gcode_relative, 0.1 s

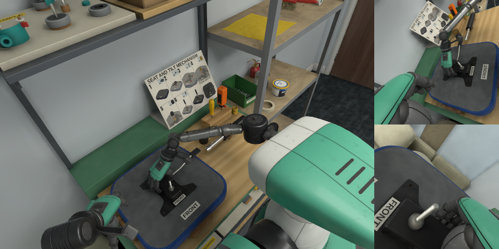R 530 88 106, -2 -1 -100, 1 100 -1, 56, tips 15 5 124, 21 76 126, 5 76 126, -12 76 122, -27 76 109. L 343 338 418, 1 0 -100, -70 71 -1, 96, tips 15 12 123, 21 -106 124, 4 -106 125, -13 -107 122, -28 -104 102. Base. Camera -8 368 1027, 55 -46 -69, -69 -72 -8

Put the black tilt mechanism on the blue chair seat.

T1 G91 G1 X0.0 Y0.0 Z0.0 A0.0 B0.0 C0.0 S58.6
T1 M100 (thumb) 0.1 -1.3 -0.1
T1 M100 (index) 0.1 1.2 0.0
T1 M100 (middle) 0.0 1.1 0.0
T1 M100 (ring) 0.0 1.5 0.1
T1 M100 (little) 0.0 1.5 0.0
